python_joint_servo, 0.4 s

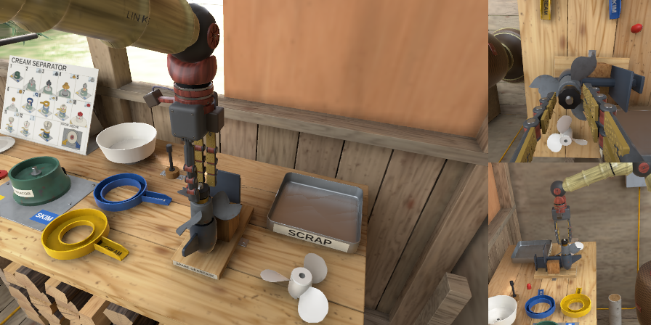R joints 22 4 20 85 0 71 83, 541 -203 214, -1 0 -100, 96 -26 -1, 45. Torso joints 105. Camera 71 -291 579, 83 0 -55, 2 -100 3
arm.servo_j([0.381, 0.070, 0.343, 1.486, 0.002, 1.247, 1.457])
arm.gripper.move(0.045)
torso.move(0.105)

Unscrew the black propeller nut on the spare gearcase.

arm.servo_j([0.383, 0.071, 0.343, 1.484, 0.005, 1.251, 2.352])
